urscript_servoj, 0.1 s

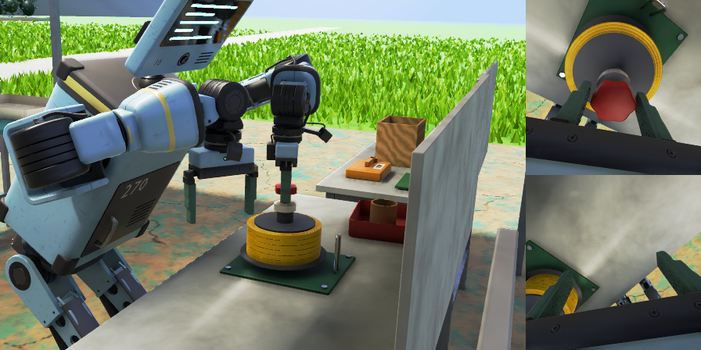R joints 141 54 -88 114 -72 101 -83, 447 -255 1007, 0 0 -100, -57 -82 0, 110. L joints 147 16 -102 98 114 -83 97, 467 23 975, 0 0 -100, 34 -94 0, 58. Torso joints 342. Base. Camera 945 -1221 1361, -38 89 -25, 92 40 3
servoj([2.4583, 0.9472, -1.5401, 1.9943, -1.2627, 1.7683, -1.4545]) # right
rq_move(0) # right
servoj([2.5648, 0.2822, -1.7765, 1.7059, 1.9814, -1.4482, 1.6963]) # left
rq_move(120) # left
set_torso([0.342])
set_base([0.000, 0.000, 0.0000])

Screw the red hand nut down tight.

servoj([2.6177, 0.2700, -1.8381, 1.7052, 2.0300, -1.4004, 2.1733]) # left
